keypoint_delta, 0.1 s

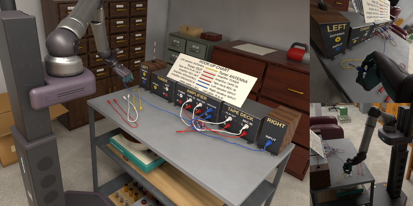R -137 621 1453, 11 96 25, 92 -1 -39, 2, tips 19 34 106, 18 57 108, 7 45 62, -10 44 55, -22 42 51. Base. Camera 697, 3 46 89, 100 -6 0

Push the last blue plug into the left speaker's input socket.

R521516528523500491509500485t501508496i502491494m500501500r500500500l500500499 B500500500
